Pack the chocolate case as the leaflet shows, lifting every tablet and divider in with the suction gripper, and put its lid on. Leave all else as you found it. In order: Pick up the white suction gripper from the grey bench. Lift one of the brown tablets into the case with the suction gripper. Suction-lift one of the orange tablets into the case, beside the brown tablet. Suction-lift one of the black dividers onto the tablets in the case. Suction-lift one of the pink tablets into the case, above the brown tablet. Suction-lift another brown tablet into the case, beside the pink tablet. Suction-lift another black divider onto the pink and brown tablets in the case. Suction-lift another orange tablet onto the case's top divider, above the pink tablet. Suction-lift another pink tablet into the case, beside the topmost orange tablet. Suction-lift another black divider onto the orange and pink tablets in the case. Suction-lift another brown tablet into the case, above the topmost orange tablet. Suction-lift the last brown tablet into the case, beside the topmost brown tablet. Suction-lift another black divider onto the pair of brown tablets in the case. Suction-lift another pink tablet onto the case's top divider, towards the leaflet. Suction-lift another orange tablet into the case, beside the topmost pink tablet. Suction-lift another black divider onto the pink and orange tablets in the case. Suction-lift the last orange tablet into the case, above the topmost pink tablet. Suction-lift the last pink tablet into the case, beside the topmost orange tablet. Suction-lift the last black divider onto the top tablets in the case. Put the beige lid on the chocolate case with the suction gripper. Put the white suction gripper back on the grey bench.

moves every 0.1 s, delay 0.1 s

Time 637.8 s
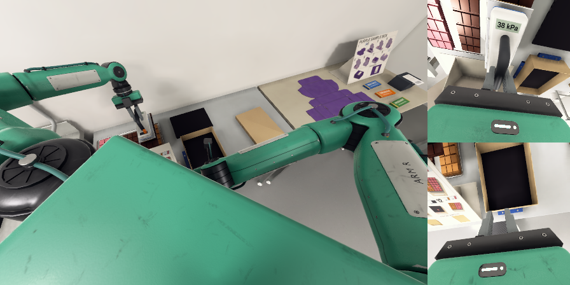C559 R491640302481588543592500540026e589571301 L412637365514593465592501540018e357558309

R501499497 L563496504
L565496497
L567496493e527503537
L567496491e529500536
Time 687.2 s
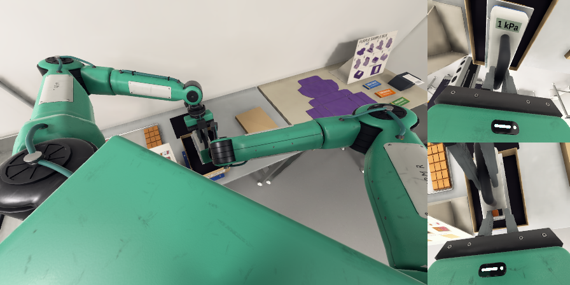C559 R496645322482588543592500539026e595570299 L486640336514593466592500539018e389568345

R508500482
R512500470 L499497499
R513499467 L494497503
R512499470 L486497508
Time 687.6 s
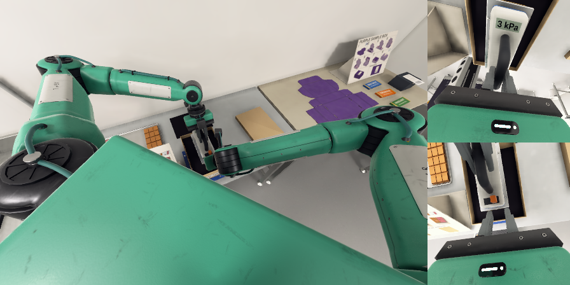C559 R500645312482588543592500539026e599571297 L485640337514593466592500539018e388567344

R505499480 L471498518
R498498490 L456499528
R492496494 L446499534
R488494494 L443498536
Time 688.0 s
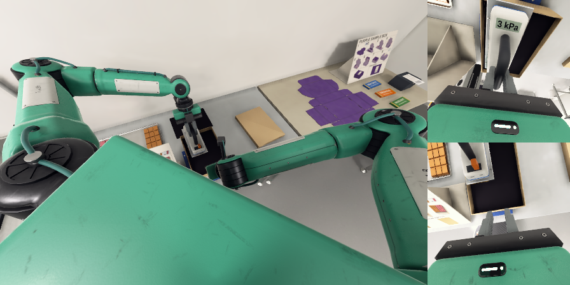C559 R500644306482588543592500539026e598572297 L467640348514593466592500539018e376565335

R486493492 L441497538
R486493491e486504505 L441498538e480491481
R486494492 L443500537e486491485
R486494493 L443501537
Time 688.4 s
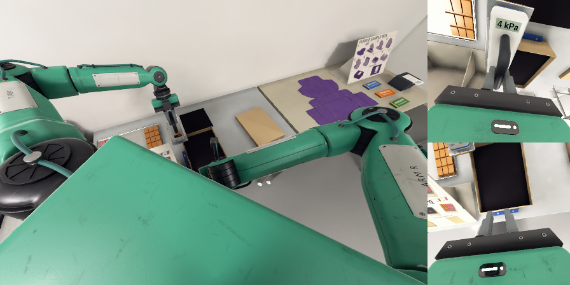C559 R494641304482588543592500539026e592573300 L441640365514593465592500539018e367561325

R489495494 L445506529
R494497495 L448513519
R498498496 L455518505
L460520494
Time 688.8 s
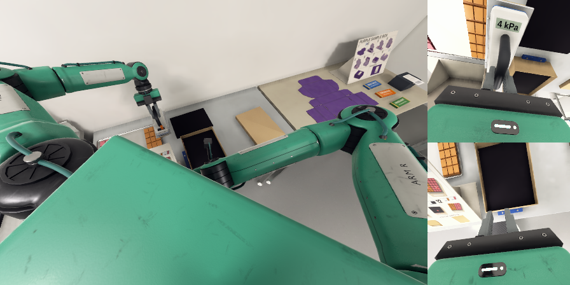C559 R491640302482588543592500539026e589573301 L418646373514593465592501539018e363561319

L466520488
L470518486
L478512489
L487506494
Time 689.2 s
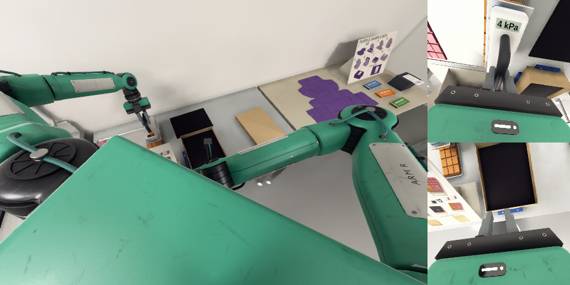C559 R491640302482588543592500539026e589573301 L405654369514593466592501539018e360560314

L495502496
hold
hold
hold
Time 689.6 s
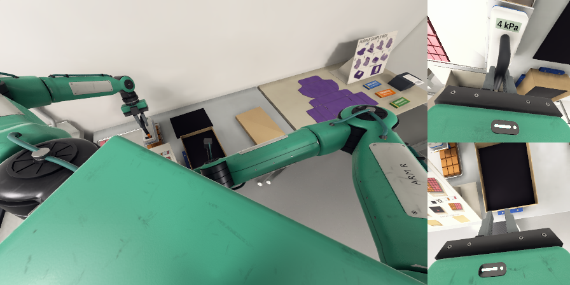C559 R491640302482588543592500539026e589573301 L403655368514593465592501539018e359560314

L503498492
L507500484
L509507478501499499500
L510513476
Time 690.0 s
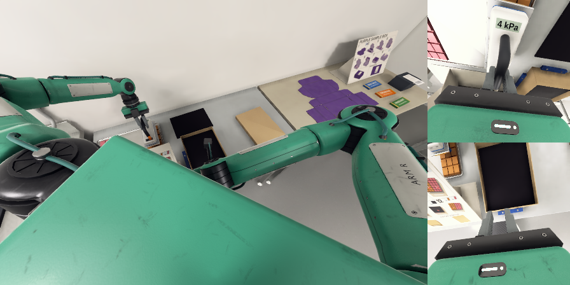C559 R491640302482588543592500539026e589573301 L406657363515593466592500540018e358559311

L507515484
L503512494
L501507498
hold
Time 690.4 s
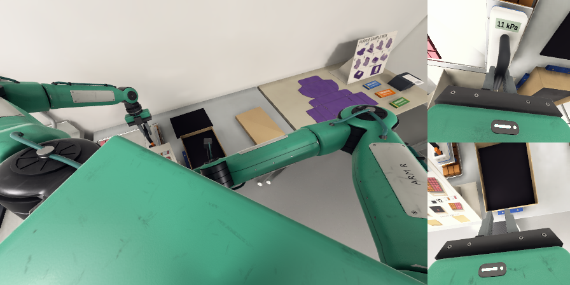C559 R491640302482588543592500539026e589573302 L407662359515593466592500540018e358560312

L500499498
L501493499
L506479501
L515463504
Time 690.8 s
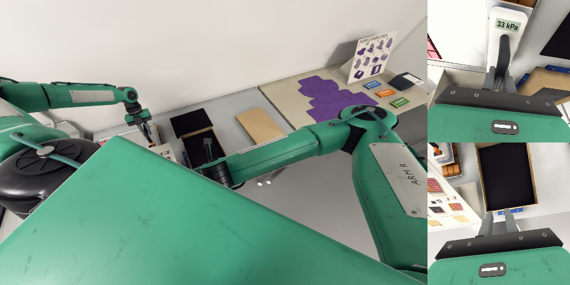C559 R491640302482588543592500539026e589573301 L409659359515593466592500540018e358559311

L529453510
L540452514500500500500
L550459517
L555470516e521503533
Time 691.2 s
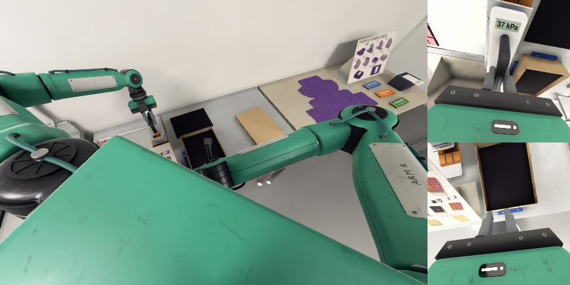C559 R491640302482588543592500539026e589573302 L424641366514593466592501540018e361560317

L559482508
L562490499501501500500
L561496490
L559496485
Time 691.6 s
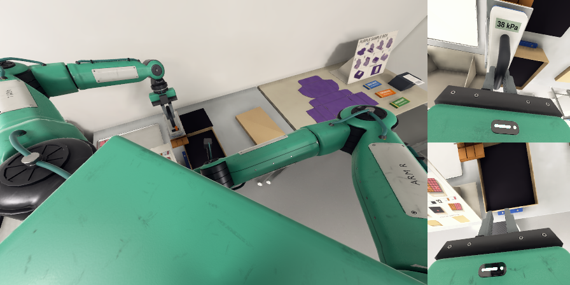C559 R491640302482588543592500539026e589573301 L451638367514593466592501539018e372563330

L549496479
L536497473
L524497469
L516497466e505498504
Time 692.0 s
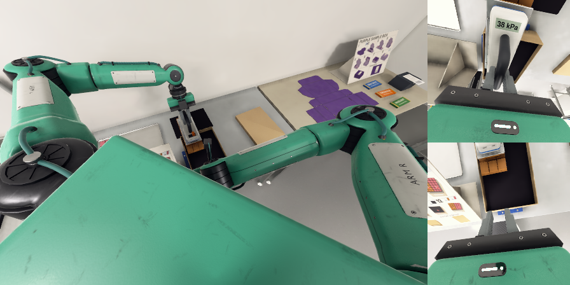C559 R490640302482588543592500539026e588573301 L468638356514593467592500539018e378565336

L514497465
L514497465
L513497467
L511497472
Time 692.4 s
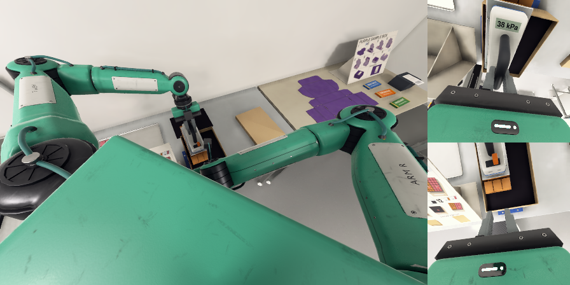C559 R490640302482588543592500539026e588573301 L474638342514593467592500539018e379565337

L508496479
L505497486
L502497493
hold
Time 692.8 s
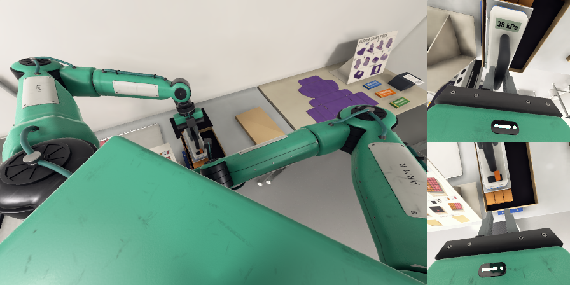C559 R490640302482588543592500539026e588573301 L476638336515593466592500539018e380565338

hold
R500499500 L500497493
R498500503 L500498487
R494504511 L500501488
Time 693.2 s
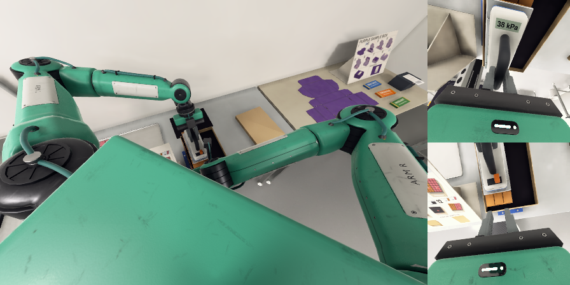C559 R490640303482588543592500539026e588573301 L476638334515593467592500539018e379566338

R491510520 L500505493
R489519526500499500500 L499512496
R488525527 L498517498
R492520520 L499513498
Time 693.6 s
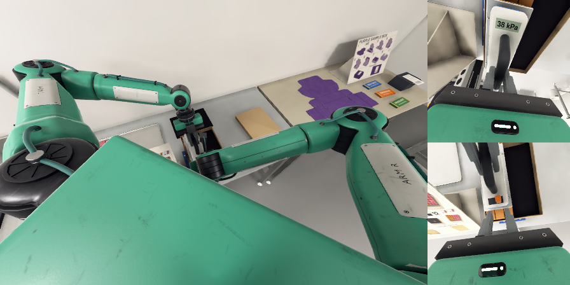C559 R485648314482589543592500540026e584576302 L476644332515593466592500539018e380568338

R495510509 L500505498
R493503499 L500500498
R489500494
R490499495
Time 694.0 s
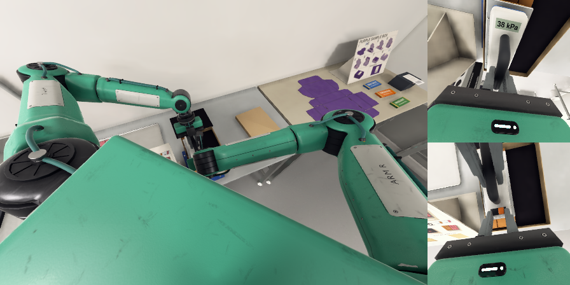C559 R481651316482588543592500540026e580578303 L475646332515593466592500539018e380568338

R493499496
R497499497
hold
hold
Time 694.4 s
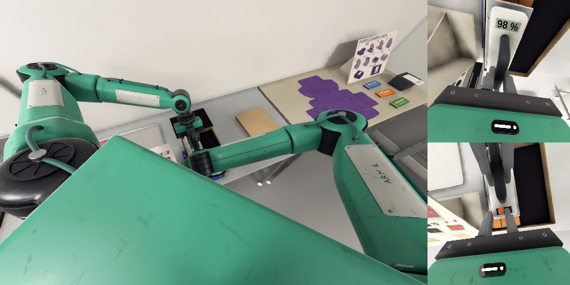C559 R479651315482588543592500540026e579579303 L475646332515593466592500539018e380568338

hold
R501493498 L500492498
R502487499 L500486498
R507484501 L500483498
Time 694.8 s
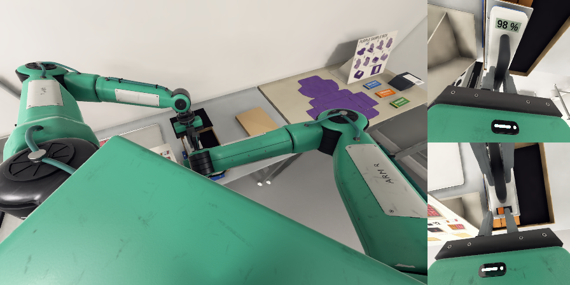C559 R480649315481588543592500540026e579577303 L475643332515593466592500539018e379568337

R512484504 L501483498
R514490504 L501489499
R512496503
R508499500
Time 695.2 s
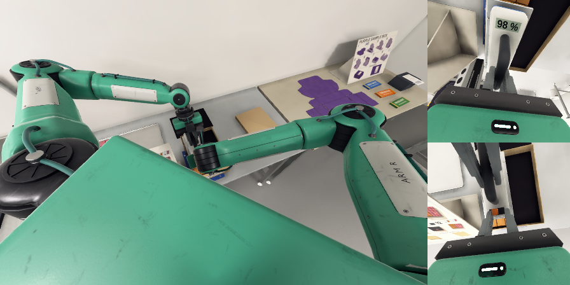C559 R485645317481588543592500540026e584573303 L475639332515593466592500539018e379567337

R504499494e505504498
R507499482
R512499471 L500497499
R514499468 L499497504
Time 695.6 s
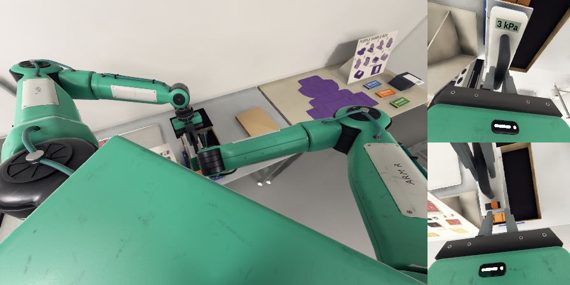C559 R488644311481588543592500540026e588574301 L475639332515593466592500539018e379566337

R513500470 L496498512
R510499482 L489498525e498494498
R509498494 L481498537
R513497502 L471498543
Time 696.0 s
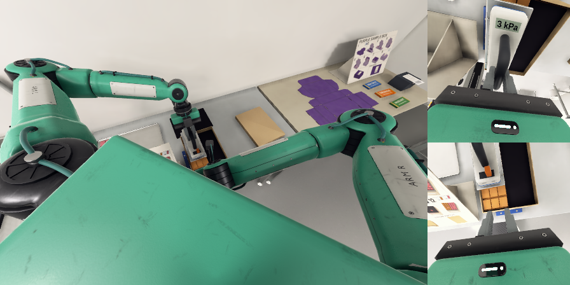C559 R493644303481588543592500540026e591575300 L470639343515593466592500539018e377565336

R518495506 L460498544
R522493507 L448497540
R524492508 L439497536
R524492508 L434498534
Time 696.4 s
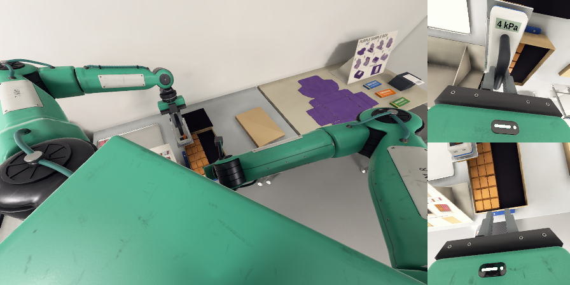C559 R502642307481588543592500540026e601570297 L448639361515593466592500539018e368562326

R522494507 L433498533
R517495506 L435498527
R511496504 L439498518
R505498500 L445498504
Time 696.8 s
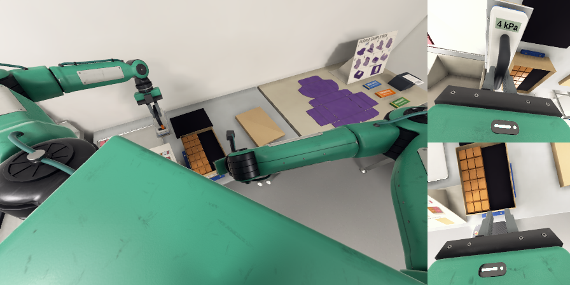C559 R509640310481588543592500540026e608566293 L419639372515593466592500539018e361560318

R502499498 L450498491
L453498483
L455497480
L455497480
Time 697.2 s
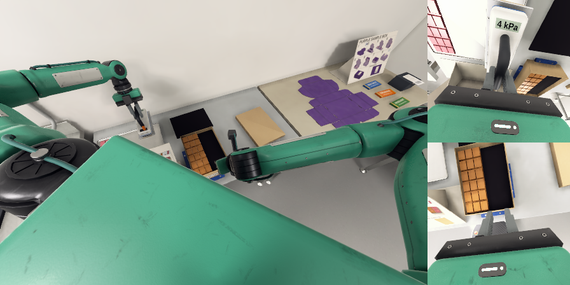C559 R509640310481588543592500540026e609566293 L398640367515593466592500539018e355556306

L455498480e488495475
L455499480e489497475
L455501480500500501500e492497479
L455506480e494495482
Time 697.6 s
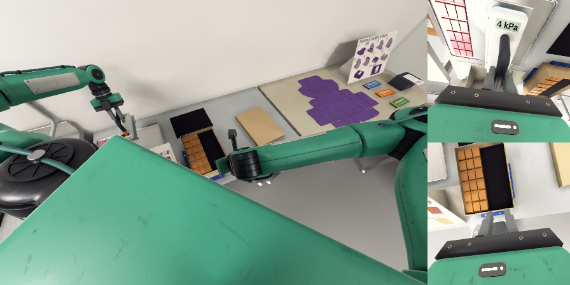C559 R510640310481588543592500540026e609566293 L378640359514593466592500539018e350554294

L455513479e496495487
L455517480e497497490
L455520481e498499494
L458519482e499500497
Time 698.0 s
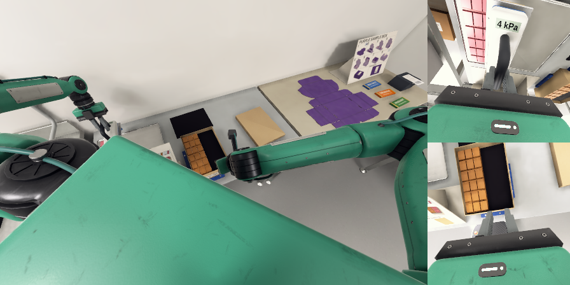C559 R510640310481588543592500540026e609566293 L358648350514593465592500539018e348552288

L463517483
L474512487
L484505492
L493501496
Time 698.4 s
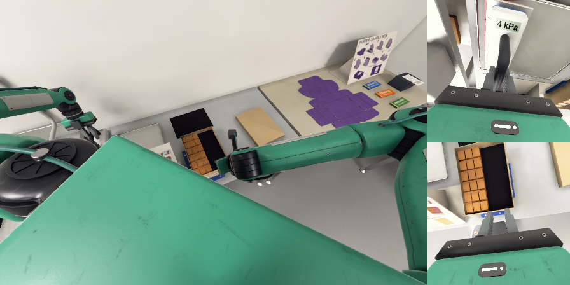C559 R510640310482588543592500540026e610566293 L346655345514593466592501539018e348551287

hold
L501497499500501500500
hold
L501497499500500500500
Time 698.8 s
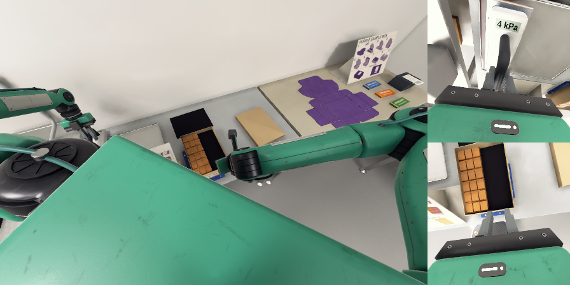C559 R510640310481588543592500540026e610566293 L345655344514593465592501538018e348551287

L501497497
L504498492500499500500
L507500485
L509507478501499500500
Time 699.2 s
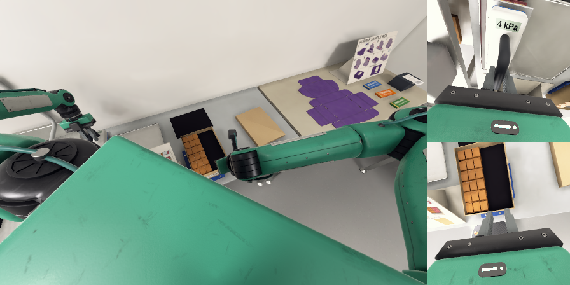C559 R510640310481588543592500540026e610566293 L347656341514593465592501539018e348551285

L509513476501498500500
L507515483
L503513493
L501508498
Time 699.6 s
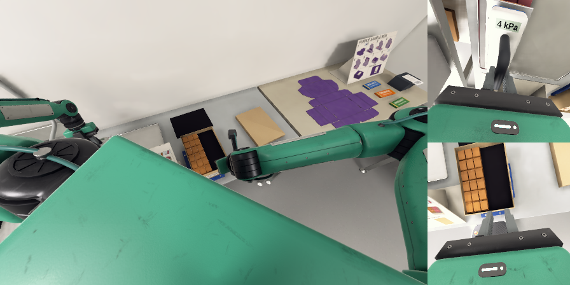C558 R510640310481588543592500540026e609566293 L349662335515593466591500541017e347550284

L500503499500500500500
L500500499
L502494500
L508481502e498500491
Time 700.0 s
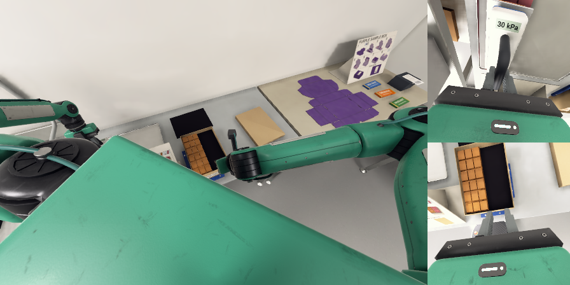C559 R509640311482588543592500540026e609566293 L349662335515593466591500541018e347550284

L516466505
L527455508
L536451512
L541458515
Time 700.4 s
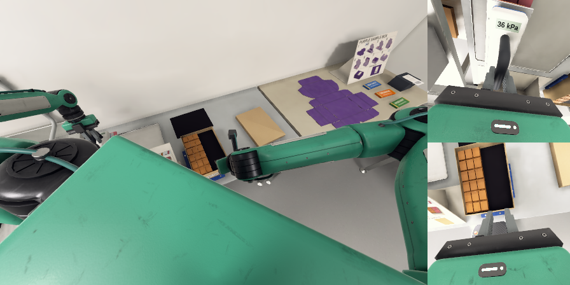C559 R510640310481588543592500540026e610566293 L360645340514593466591501541018e347548278

L542469517
L542482517
L542491517500501499500
L544495516e505513526
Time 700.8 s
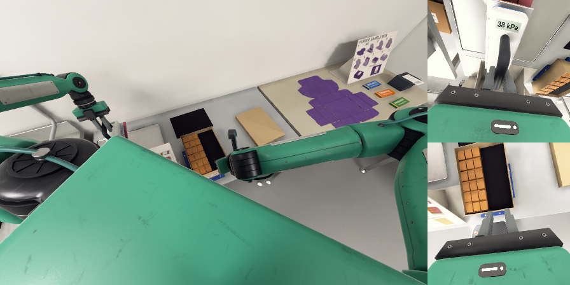C559 R510640310482588543592500540026e609566293 L378638347515593466591500540018e348549284

L544496516
L544496516
L542496515
L542496516
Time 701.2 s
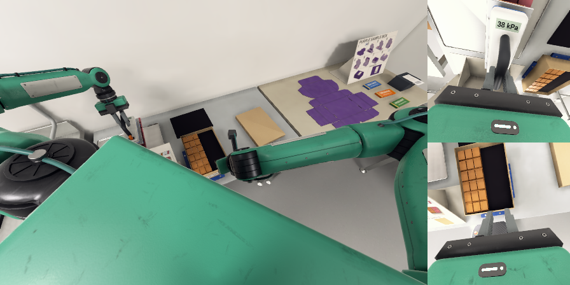C559 R510640310482588543592500540026e609566293 L397637355515593466592500540018e351554296

L543497516
L543497516
L542496516
L543496516
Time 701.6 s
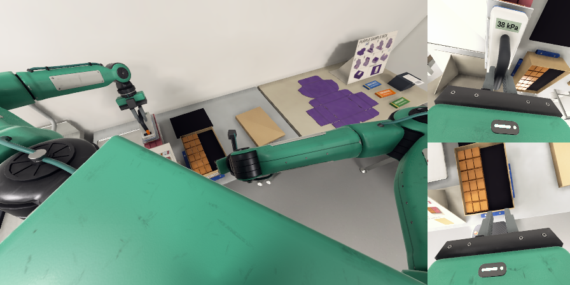C559 R510640310482588543592500539026e609566293 L416637363515593466592500540018e357558310

L543497515
L544496513
L545496508
L550496498501501499500
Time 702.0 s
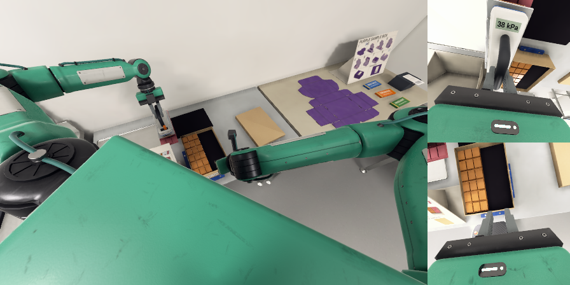C559 R509640310482588543592500540026e609566293 L435637369515593466592500540018e365562323

L555496486e522504526
L560496473
L564496466500500500500
L565497463
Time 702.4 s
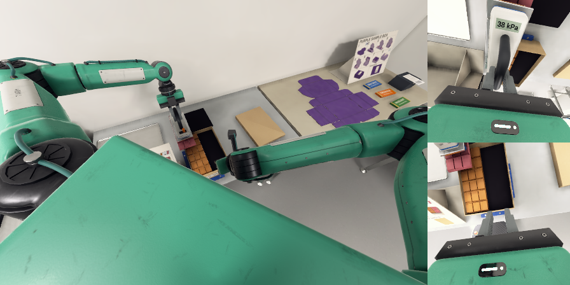C559 R509640310481588543592500540026e609566293 L461637361515593467592499540018e375564333

L564497463
L559496465e537508528
L552496469e539506526
L537496478
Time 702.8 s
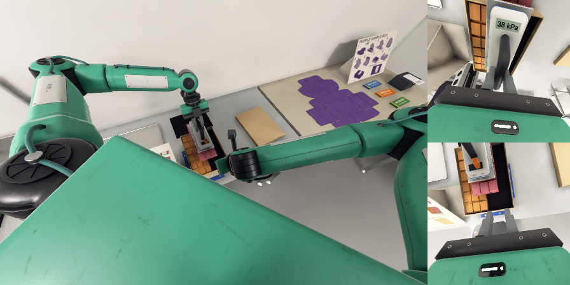C559 R509640310481588543592500540026e608566293 L486637347515593467592499540018e390568345

L523497486
L510497493
hold
hold
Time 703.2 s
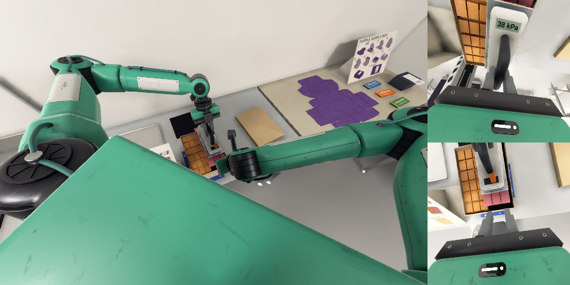C559 R509640310482588543592500540026e608566293 L493637343515593467592499539018e394570348

hold
hold
R503499501 L506497495
R503500505 L511498492500500501500
R500504513 L510501493
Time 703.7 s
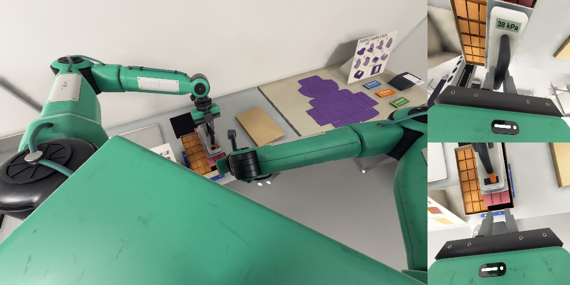C559 R510640311481588543592500540026e609566293 L494637342515593467592499540018e397570349

R496510522 L506505495500500501500
R491519528 L503512498
R488525528 L502518499
R491520520 L501514499
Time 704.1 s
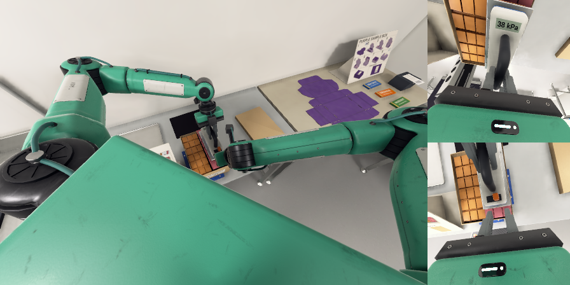C559 R507647321482589543592500539026e604570295 L497642341514593466592500540018e399573350

R495511509 L501506499
R493504499 L501500498
R490500494
R490498494
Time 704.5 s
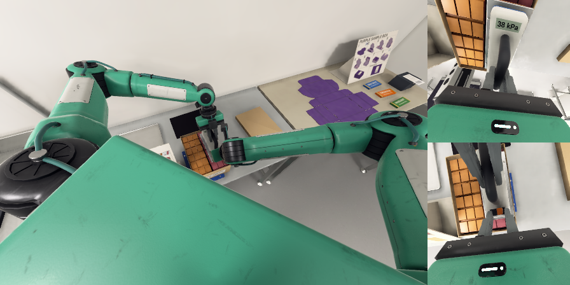C559 R503652325482588543592500540026e600573296 L497646341514593466592501539018e399574350

R493499496
R497499497
hold
hold
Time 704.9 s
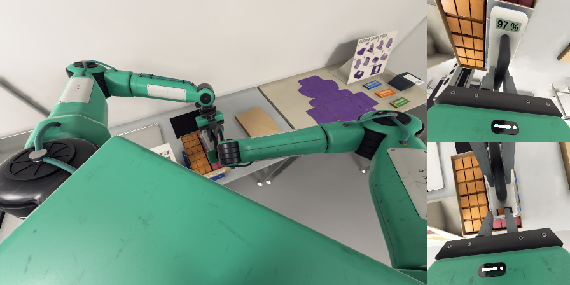C559 R501651324482588543592500539026e599573297 L497646341514593466592500539018e400574350

hold
R500493499 L500491499
R501487499 L500485499
R507484501 L500483498
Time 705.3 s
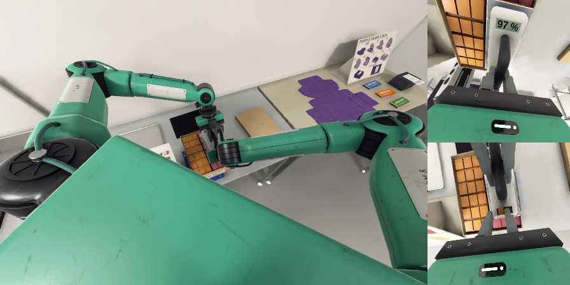C559 R500650324481588543592500540026e599571297 L497644341514593466592500540018e399573350

R514485503 L500485498
R515490504 L501489499
R512496503 L501495499e503495502
R508499499
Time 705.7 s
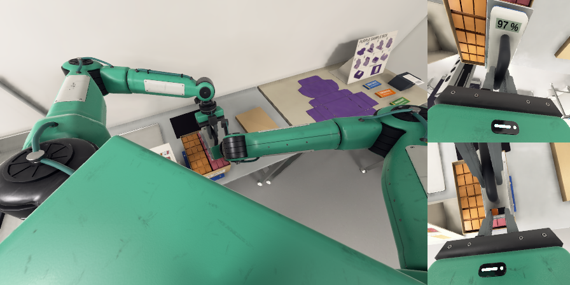C559 R505645326481588543592500540026e604567295 L497639341514593466592500540018e399571350

R505499493
R508499480
R512499469 L499497499500501500500
R514500467 L496497506500505500500
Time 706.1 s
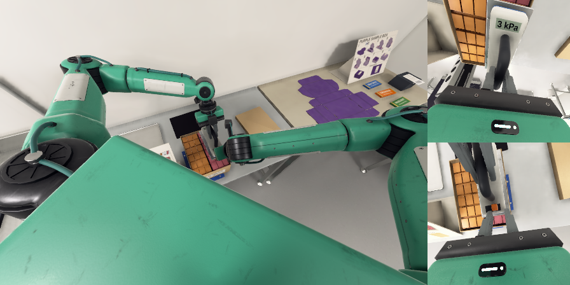C559 R509645321481588543592500540026e609567292 L497640341514593466592500539018e399571350

R511500472 L490498516500510500500
R504499483 L480498532501518500500
R495497491 L471498546501526500500
R488496493 L467498553500531500500
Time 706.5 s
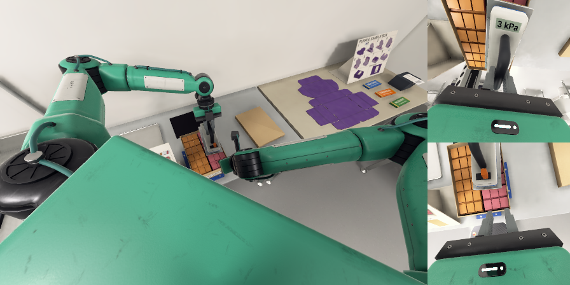C559 R512644312481588543592500540026e610569292 L489639352507593464598500519018e398570350

R483494492 L466498554500533501500e510493506
R481493490 L467498551501533501500
R481492489 L469498547501533500500
R482493490 L470499543501533500500
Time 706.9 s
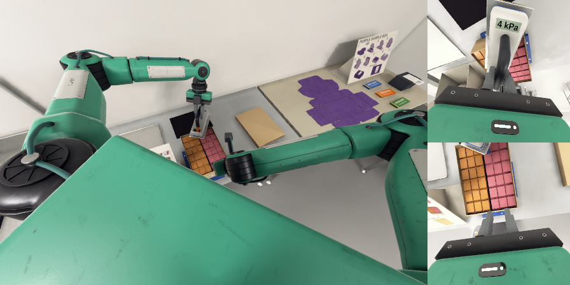C559 R505642308482588543592500539026e603570295 L475640375488593464595501470018e402568352

R483494491 L472501541501534500500
R489496494 L474510537500534501500e512499505
R494497496 L476520533500533501500e513503505
L480530528501530500500e513508505
